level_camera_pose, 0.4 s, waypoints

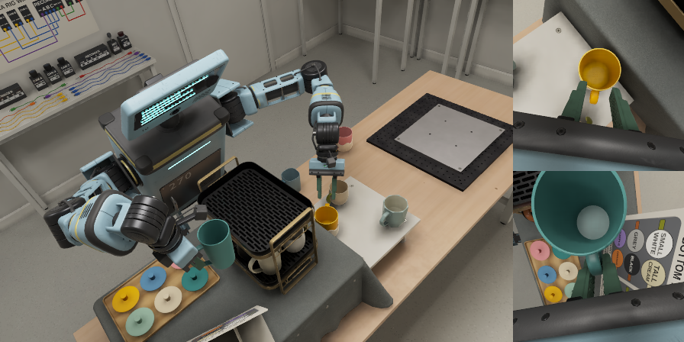R -255 718 468, 18 97 16, 66 0 -75, 12. L 76 977 848, -10 86 -49, -98 0 21, 34. Base. Camera 1237, -11 69 71, 99 16 0
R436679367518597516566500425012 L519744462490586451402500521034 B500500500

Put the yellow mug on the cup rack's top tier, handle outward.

R436681367518597515566500425000
